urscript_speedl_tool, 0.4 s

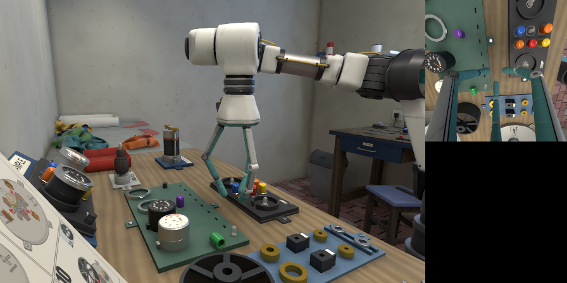R 50 211 501, 0 100 1, 99 0 -11, 34, tips 0 -23 199, 20 11 200, -21 12 200. Camera 1126, 0 20 98, 100 -1 0

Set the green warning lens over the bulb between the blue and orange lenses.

speedl(in_tool([-0.074, -0.020, 0.006, 0.00, 0.00, 0.65]), a=5)
rq_move(206)
set_thumb([0.000, 0.000, 0.000])
set_index([0.000, 0.000, 0.000])
set_middle([0.000, 0.000, 0.000])
